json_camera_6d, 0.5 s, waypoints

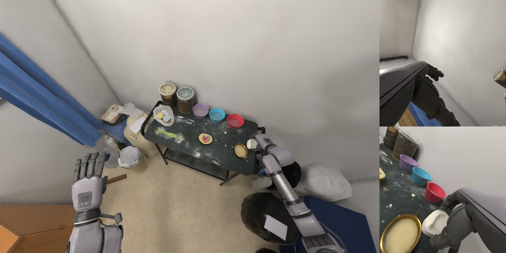R 403 105 806, -3 30 95, -6 -95 30, 57, tips 15 7 124, 23 78 125, 5 79 125, -12 43 56, -28 40 51. L -329 154 478, -30 -44 85, -11 90 43, 96, tips 15 12 123, 26 -105 124, 5 -106 125, -16 -106 122, -40 -102 103. Base. Head -10 58. Camera 852, 0 -53 -85
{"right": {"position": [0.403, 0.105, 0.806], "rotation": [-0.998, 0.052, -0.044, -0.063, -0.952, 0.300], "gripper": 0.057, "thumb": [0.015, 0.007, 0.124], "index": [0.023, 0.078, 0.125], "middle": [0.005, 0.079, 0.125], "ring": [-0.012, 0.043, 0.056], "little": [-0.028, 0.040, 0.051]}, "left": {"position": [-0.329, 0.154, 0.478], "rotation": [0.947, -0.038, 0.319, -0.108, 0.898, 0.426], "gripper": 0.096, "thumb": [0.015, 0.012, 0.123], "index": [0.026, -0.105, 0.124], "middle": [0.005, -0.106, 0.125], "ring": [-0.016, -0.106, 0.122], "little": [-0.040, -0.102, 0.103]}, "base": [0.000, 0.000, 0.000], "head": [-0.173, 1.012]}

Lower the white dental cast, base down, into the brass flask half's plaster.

{"right": {"position": [0.367, 0.119, 0.816], "rotation": [-0.993, 0.099, -0.062, -0.113, -0.948, 0.298], "gripper": 0.042, "thumb": [0.016, 0.023, 0.123], "index": [0.022, 0.071, 0.124], "middle": [0.005, 0.072, 0.124], "ring": [-0.012, 0.043, 0.056], "little": [-0.028, 0.040, 0.051]}, "left": {"position": [-0.329, 0.154, 0.478], "rotation": [0.947, -0.038, 0.319, -0.108, 0.898, 0.426], "gripper": 0.096, "thumb": [0.015, 0.012, 0.123], "index": [0.026, -0.105, 0.124], "middle": [0.005, -0.106, 0.125], "ring": [-0.016, -0.106, 0.122], "little": [-0.040, -0.102, 0.103]}, "base": [0.000, 0.000, 0.000], "head": [-0.171, 1.013]}
